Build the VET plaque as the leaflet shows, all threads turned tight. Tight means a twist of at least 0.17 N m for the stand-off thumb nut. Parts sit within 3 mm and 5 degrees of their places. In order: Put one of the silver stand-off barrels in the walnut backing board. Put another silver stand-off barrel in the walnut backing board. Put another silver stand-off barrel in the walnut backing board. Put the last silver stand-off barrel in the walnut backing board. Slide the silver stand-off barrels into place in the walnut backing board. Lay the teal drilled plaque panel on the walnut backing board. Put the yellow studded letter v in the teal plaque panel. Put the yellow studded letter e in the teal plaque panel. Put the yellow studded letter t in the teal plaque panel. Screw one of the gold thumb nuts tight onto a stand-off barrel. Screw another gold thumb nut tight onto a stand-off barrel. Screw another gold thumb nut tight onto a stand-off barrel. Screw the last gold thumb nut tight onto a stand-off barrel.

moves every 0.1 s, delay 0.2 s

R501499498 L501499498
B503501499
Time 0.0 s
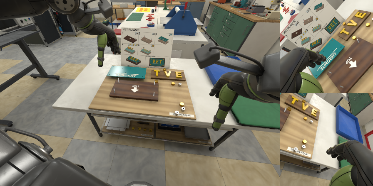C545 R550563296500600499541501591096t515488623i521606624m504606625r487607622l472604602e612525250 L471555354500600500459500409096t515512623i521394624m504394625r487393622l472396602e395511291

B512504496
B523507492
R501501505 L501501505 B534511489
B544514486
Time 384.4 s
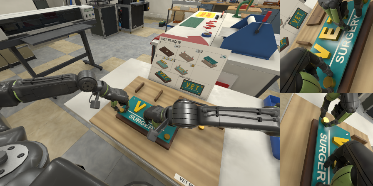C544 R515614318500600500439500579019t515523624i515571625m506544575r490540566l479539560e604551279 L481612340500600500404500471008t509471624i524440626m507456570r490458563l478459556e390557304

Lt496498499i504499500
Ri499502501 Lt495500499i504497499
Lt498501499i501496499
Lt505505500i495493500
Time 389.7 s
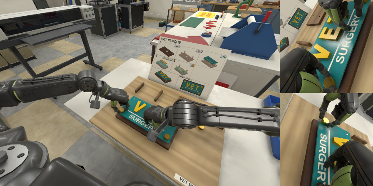C544 R515614318500600500439500579019t515523624i515571626m506544574r490540566l479539560e604551279 L481612340500600500404501471010t518471624i515437626m507456570r490458563l478459556e390557305

Lt496487497i505512496
Lt496486497i504513496
Rt503501500i500501500 Lt497485497i503513496
Lt499485498i501512497
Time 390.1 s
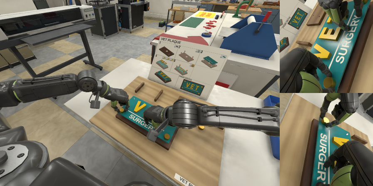C544 R515614318500600500439500579019t515523625i515571626m506544574r490540566l479539560e604551279 L481612340500600500404500471009t512471625i521438626m507456570r490458563l478459556e390557305

Li499511497
Rt503501500 Lt496498499i503499500
Lt495500499i505497500
Lt497501499i503496500
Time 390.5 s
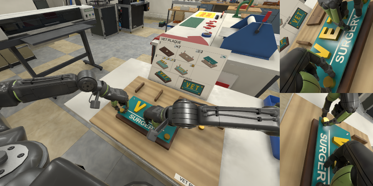C544 R515614318500600500439500580019t515523624i515571625m506544575r490540566l479539560e604551279 L481612340500600500404500471004t505468625i527443625m507456570r490458563l478459556e390557304

Rt503501501 Lt503504500i497494500
Lt511507500i489493500
Lt516506500i486494500
Lt513502500i489498500
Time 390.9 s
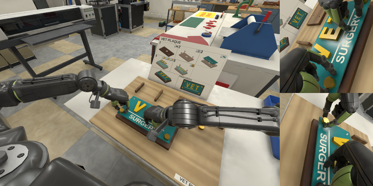C544 R515614318500600500439500579020t515523624i515571625m506544575r490540566l479539560e604551279 L481612340500600500404501471008t501470624i530439625m507456570r490458563l478459556e390557304

Lt507496499i495504499
Lt502490499i499510499
Lt500487498i501513498
Lt498489498
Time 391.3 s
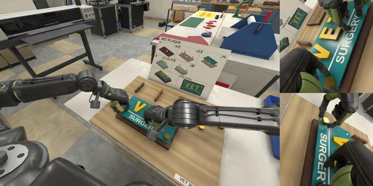C544 R515614318500600500439500579019t515523624i515571625m506544575r490540566l479539560e604551279 L481612340500600500404501471014t517474624i516435625m507456570r490458563l478459556e390557304

Ri500501501 Lt497490497i502511497
Lt497489497i504511496
Lt496489497
Lt496487497i505512496
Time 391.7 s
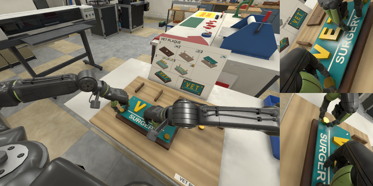C544 R515614318500600500439500579019t515523624i515571625m506544575r490540566l479539560e603551279 L481612340501600500404501471010t516471624i515437626m507456570r490458563l478459556e390557305

Ri500501500 Lt495486498i504512497
Lt496485498i503513497
Li502513497
Lt500485497
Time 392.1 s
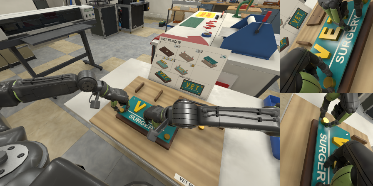C544 R515614318500600500439500579019t515523625i515571626m506544575r490540566l479539560e604551279 L481612340500600500404500471009t511471624i522439625m507456570r490458563l478459556e390557304

Lt496496499i504501500
Lt494499499i504498500
Li504497500
Lt500502499i499494500
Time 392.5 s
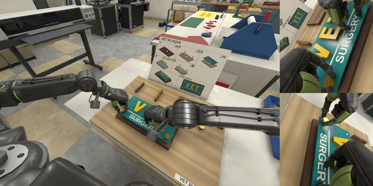C544 R515614318500600500439500580019t515523625i515571625m506544575r490540566l479539560e604551279 L481612340500600500404500471005t506469625i528443625m507456570r490458563l478459556e390557304

Lt508506500i492492500
Lt514507500i486493500
Lt515505500i487496500
Rt502501500 Lt509499500i492502500
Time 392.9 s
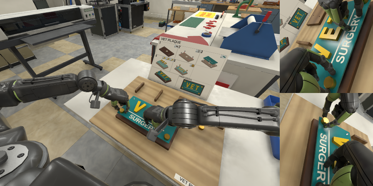C544 R515614318500600500439500579019t515523625i515571625m506544575r490540566l479539560e604551279 L481612340500600500404501471010t504471624i528437626m507456570r490458563l478459556e390557304

Lt504492499i498508499
Lt501487498i501513498
Lt498488498i502512498
Li502511497
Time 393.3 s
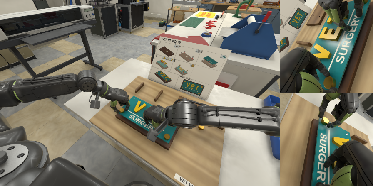C544 R515614318500600500439500579020t515523624i515571625m506544575r490540566l479539560e604551279 L481612340500600500404501471012t518473624i515436626m507456570r490458563l478459556e390557304

Li502511497
Lt497490497i502511496
Lt497489497i503511496
hold
Lt496488497i503511497
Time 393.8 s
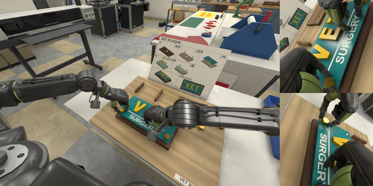C544 R515614318500600500439500579020t515523624i515571625m506544575r490540566l479539560e604551279 L481612340500600500404501471010t516471624i516437626m507456570r490458563l478459556e390557305

hold
Li502511497
Ri499501500 Lt499489497i501510497
Lt497494498i501505498
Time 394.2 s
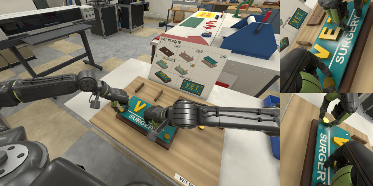C544 R515614318500600500439500579020t515523624i515571625m506544575r490540566l479539560e604551279 L481612340500600500404500471009t515471624i520438626m507456570r490458563l478459556e390557305

Lt495501499i502499499
Ri500501500 Lt494503500i502496500
Rt503501501 Lt496503500i500496500
Lt502503500i497497500
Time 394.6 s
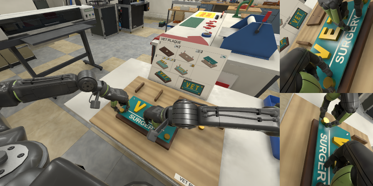C544 R515614318500600500439500579020t515523624i514571625m506544575r490540566l479539560e604551279 L481612340500600500404500471011t512472624i522437625m507456570r490458563l478459556e390557305

Lt506502500i495498500
Lt507501500i494499500
Lt499500500i501500500
Ri500500501 Lt499499500i500499500m500501503r500501501l500500502
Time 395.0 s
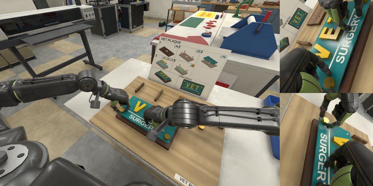C544 R515614318500600500439500579019t515523624i515571625m506544575r490540566l479539560e604551279 L481612340500600500404501471016t514475624i519434625m507456570r490458563l478459556e390557304

Lt500499500i498499500m499501505r499500502
Lt502498500i496499500r500502503l500501503
L500500500t501495500i497503500
L499500501i499504500
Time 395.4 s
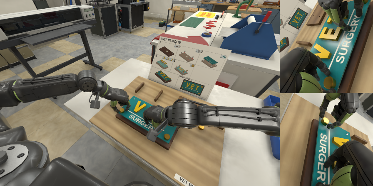C544 R515614318500600500439500579019t515523625i515570626m506544574r490540566l479539560e604551279 L481612340500600500404501471015t514475624i517433625m506457573r490458564l478460558e390557304

Rt503502500 Lt500496500i500505500
Ri500501500 Lt500498499i500503499
Lt502482494i503519493m500500498r500499498l501500499
Lt504467486i506533485m500500497r500500497l501500497
Ri500501500 Lt505460481i508539479m500500497
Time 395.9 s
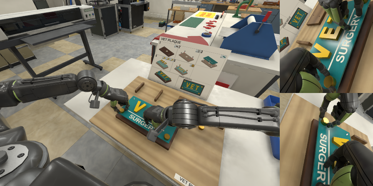C544 R515614318500600500439500579019t515523624i515571625m506544574r490540566l479539560e604551279 L481612340500600500404501471010t515471624i515435625m506457574r490460566l479461559e389557304

Lm500500497r500500497l501500497
Lm500500497r500500497
Lt505461480m500500497l500500498
Lm500500497r500500497l500500498
hold
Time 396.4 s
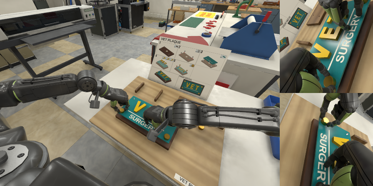C544 R515614318500600500439500579019t515523624i515571625m506544575r490540566l479539560e604551279 L481612340500600500404500471008t515469624i515437625m506457570r491460562l479460556e389557304

Rt503501501 Lt504462481m500500497r500499497l500499498
hold
Lm500500497r499499498l500499498
hold
hold
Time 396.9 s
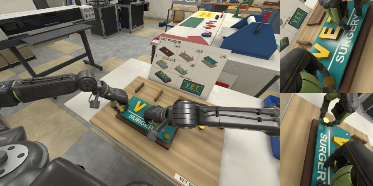C544 R515614318500600500439500579019t515523624i515571625m506544575r490540566l479539560e604551279 L481612340500600500404500471008t515469624i515436625m506457566r491459558l479460553e389557304

L501500501500513500500m500499499r500498499l500499499
Ri500500501 L501500501500525500500
L501500501500530500500
L501500501500528500500
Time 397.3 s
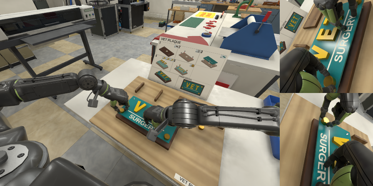C544 R515614318500600500439500579019t515523624i515571625m506544575r490540566l479539560e603551280 L481612341500600500401500484008t516469624i515436625m506456563r490458556l478459551e390557305

L501500500499518500500
Ri500501500
hold
Lt500462481
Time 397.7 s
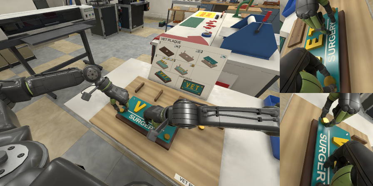C544 R515614318500600500439500579019t515523625i515570626m506544574r490540566l479539560e604551279 L481612340501600500401501516008t519469624i515437625m506456563r490457556l478458551e394560309

L501500501500502500500
Ri500501500 L501500501500510500500
Rt502501500 L501500501501518500500
L501500502501522500500t500463481i508538479
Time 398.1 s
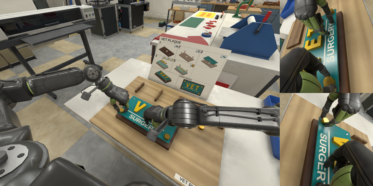C544 R515614318500600500439500579019t515523625i515571626m506544575r490540566l479539560e604551279 L481612340501600500402501519007t518468624i515437625m506456563r490457556l478458551e394560310

L502500502500522500500
L502500502500514500500t497464481
L502499503
hold
